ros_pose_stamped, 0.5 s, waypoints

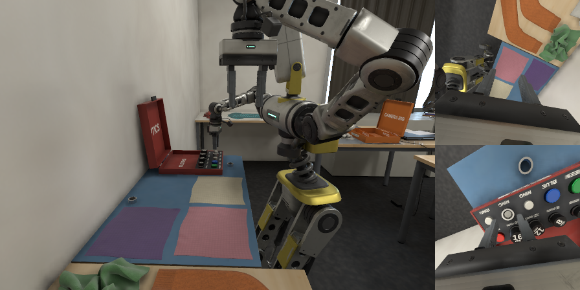R 260 -416 88, 0 0 -100, 37 93 0, 40. L 314 337 412, 0 0 -100, 100 -2 0, 50. Base. Camera 461 841 466, -16 -95 -28, -99 17 0
right_pose: {position: {x: 0.2595, y: -0.4162, z: 0.0881}, orientation: {x: 0.188, y: 0.982, z: 0.000, w: 0.002}}
right_gripper: {position: 0.0402}
left_pose: {position: {x: 0.3141, y: 0.3369, z: 0.4117}, orientation: {x: 0.716, y: 0.698, z: -0.001, w: 0.000}}
left_gripper: {position: 0.0496}
base: {forward: 0.0000, left: 0.0000, turn_left: 0.000}

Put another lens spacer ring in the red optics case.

right_pose: {position: {x: 0.2638, y: -0.4060, z: 0.0920}, orientation: {x: 0.186, y: 0.983, z: -0.001, w: 0.001}}
right_gripper: {position: 0.0482}
left_pose: {position: {x: 0.3144, y: 0.3366, z: 0.4115}, orientation: {x: 0.717, y: 0.697, z: 0.001, w: 0.002}}
base: {forward: -0.0001, left: -0.0001, turn_left: 0.000}
